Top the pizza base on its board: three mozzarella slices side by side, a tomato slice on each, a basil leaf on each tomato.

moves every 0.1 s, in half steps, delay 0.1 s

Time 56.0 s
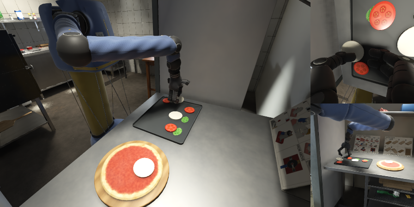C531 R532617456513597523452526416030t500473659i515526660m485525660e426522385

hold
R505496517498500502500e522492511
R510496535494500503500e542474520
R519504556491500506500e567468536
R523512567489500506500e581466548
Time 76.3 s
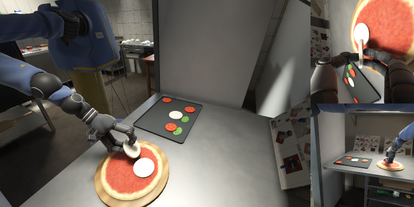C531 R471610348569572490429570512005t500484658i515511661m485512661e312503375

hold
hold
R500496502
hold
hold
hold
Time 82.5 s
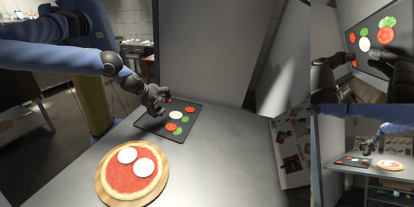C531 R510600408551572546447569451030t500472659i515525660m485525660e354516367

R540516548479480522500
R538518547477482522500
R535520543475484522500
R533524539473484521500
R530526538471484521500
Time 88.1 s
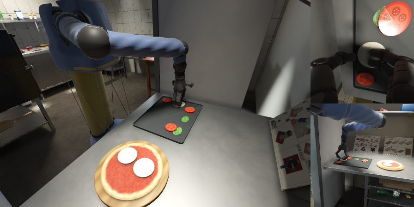C531 R538626461508599513451515414031t500472659i515526660m485526660e441518394

R492488491504500497500e482494487
R484490476507500495500
R473494460511500494500
R470498454511500494500
R476500461507500495500
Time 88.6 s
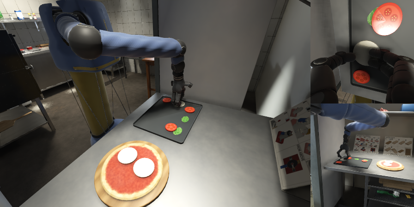C531 R536624456511598518452521415031t500472659i515526661m485526661e433517389

R484502474504500497500
R492500491
hold
R498498502
hold
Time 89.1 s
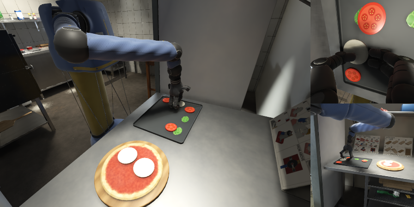C531 R532625450513597522452525416031t500472659i515526661m485526661e426518384

hold
hold
R498500500
R496504501
R496506501
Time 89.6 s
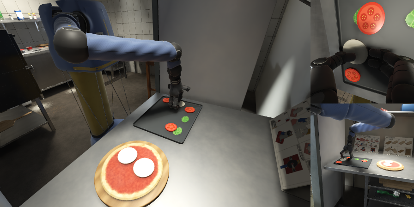C531 R532625450513597522452525416031t500472659i515526661m485526661e426518384

R498508500
R498508500
R498508502
R498496502m500500499
hold
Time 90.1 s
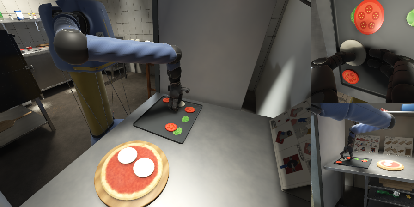C531 R532627449513597522452525416030t500472659i515525660m485525660e425519384

hold
hold
Rm500500501
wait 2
R501496508502502500500
R504496512
R506496515502500500500
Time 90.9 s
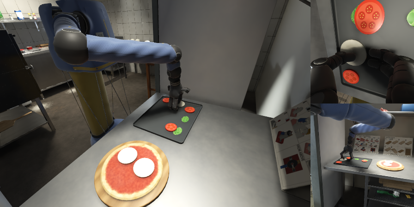C531 R532627449513597522452525416031t500472659i515526661m485526660e425520384

R509494517
hold
R501496506
hold
hold
R501498508
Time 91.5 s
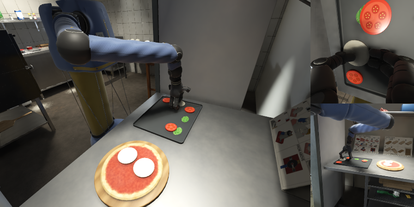C531 R533627452513596523452527417031t500472659i515526661m485526660e427520385

R504498512
R506494513
R504492512
R501488508i500499499
R501484504m500499499
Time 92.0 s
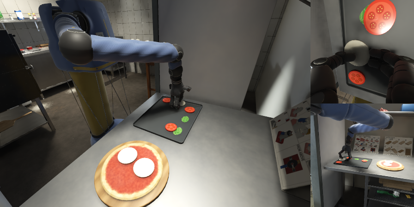C531 R534626454513596523452527417031t500472659i515527661m485526661e428520386

R501482504504500497500
R501480506507500495500
R499476504513500492500
R501472504517500489500
R501470506520500489500i500499500m500498500
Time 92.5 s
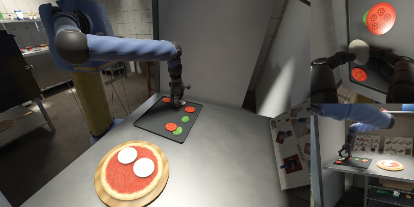C531 R535622455516594528453533418031t500472659i515526660m485526660e424520384

R502468510524500486500
R504470510528500483500
R504472510528500483500m500499499
R504476510530500483500
R504478510533500480500
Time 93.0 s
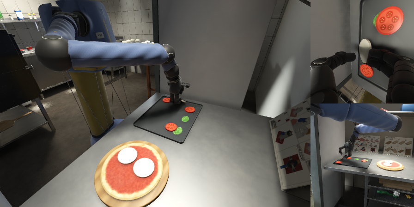C531 R536615457527585546458553427030t500472659i515525660m485525660e411524378

R501482508533500478500
R501486506533500478500m500500501
R499488504533500480500
R499490504533500480500m500501501
R500492502533500480500i500501501
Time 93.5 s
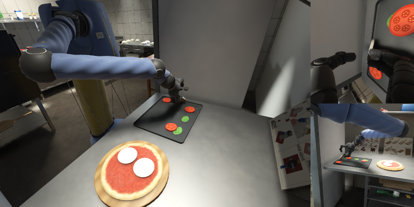C531 R537608459540560569470580448030t500472659i515525660m485525660e396533375

R500494502531500481500
R498496502528502483500
R496500501524502486500i500501500
R498500500517500489500
R499502504509500494500
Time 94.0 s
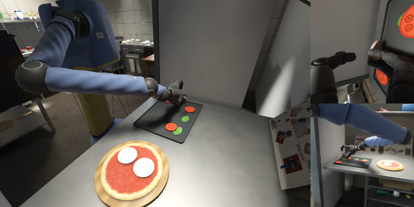C531 R537606459547533582483594471030t500472659i515525660m485525660e387544375

R501504506
R501506508496500503500t500501499i500500501m500499500
R504510510487500508500i500499500
R504514512480500511500t500503500i500498501m500498501e526472498
R504518512474500514500t500502500i500499500m500499500
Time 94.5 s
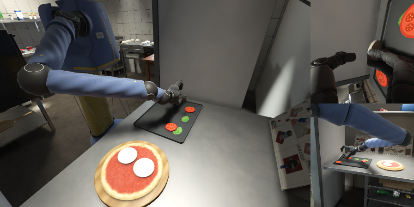C531 R538608460547533582483594471028t500473658i515524660m485523659e388545376

R506518511472500517500t500503500i500497500m500497500
R504518510470500517500t500504500i500496500m500497500
R501520508470500517500t500501500i500498500m500499500
R501518504472500517500t500502500i500497500m500497500
R498516502476500514500t500504500i500495500m500495500
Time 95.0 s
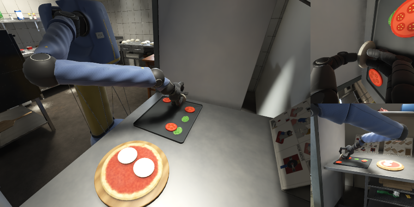C531 R539615461541558570471581449021t500477659i515521660m485521660e398537376

R498506500485500508500
Rt500504500
Rt500500499m500499500
R499496504t500501499i500499499m500499499
Ri500498499
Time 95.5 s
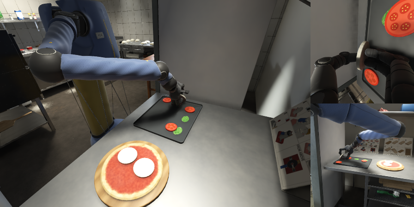C531 R538618461536569563466573441012t500481658i515516660m485516660e403533377

Rm500499500
Rm500499500
Rt500501500
Rm500499500
hold
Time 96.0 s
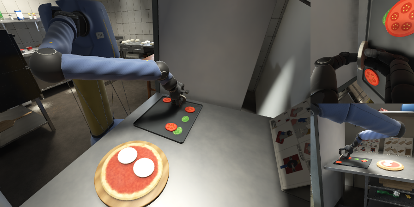C531 R538618461536569563466573441010t500482658i515515659m485515659e403533377

Rt500501500i500499500m500499500
R498490498
R493476493m500498500
R482460475500502500500
R467446447502508498500t500501500i500498500
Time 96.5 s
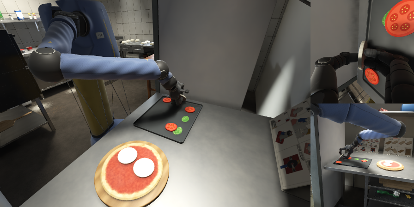C531 R538616460536569563466573441009t500483658i515514660m485515660e402532376

R455444424506514497500
R450452417507516495500
R450462415507520495500t500502499
R450470413507522495500m500498499e396478482
R449476409507524495500
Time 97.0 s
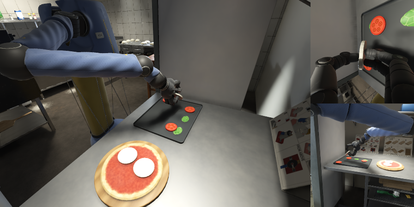C531 R529604443545565561462576447008t500483658i515513660m485514660e380527370

R449478411505524495500t500501500
R449482411505526495500i500498499
R447486411503526495500
R449488409503526495500
R449488409502526498500
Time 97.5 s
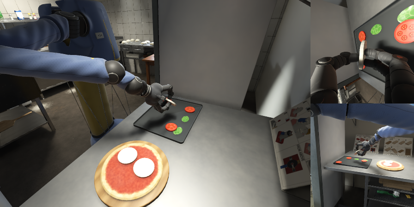C531 R515599417561560552454580462008t500483658i515513660m485514660e352520368

R449492409500526498500
R450494413500528498500
R448494413500528500500
R447496409500528500500
R449496411500528500500
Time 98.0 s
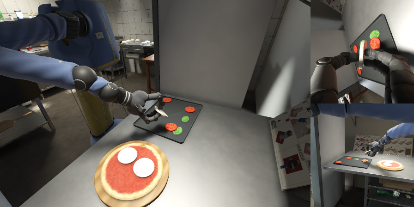C531 R501598389574558534446581476007t500483658i515513660m485514660e331513370

R449500411498528500500
R449500411498526502500
R447504409499528504500
R449504411499528506500
R447506411497528509500
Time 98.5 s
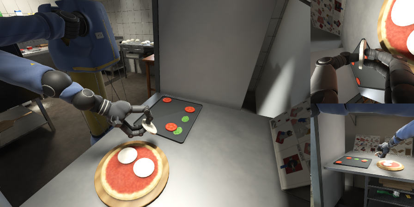C531 R488598363579560514441580491007t500483658i515513660m485514660e318506373

R450510413498526511500
R449512411500526512500
R452516413500526512500
R452524415500524514500
R458528428500518512500
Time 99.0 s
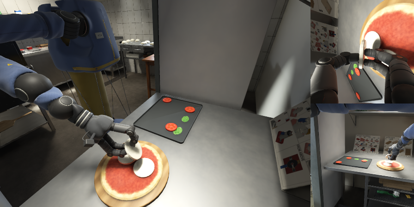C531 R475602340575566497434575504007t500483658i515513660m485514660e313503374

R470532452499510508500
R484524476499506504500
R495510493
R498498500
hold
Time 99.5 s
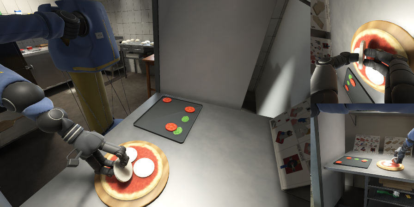C531 R468610325569572489429570513007t500483658i515513660m485514660e314504374

hold
hold
hold
hold
R502510502
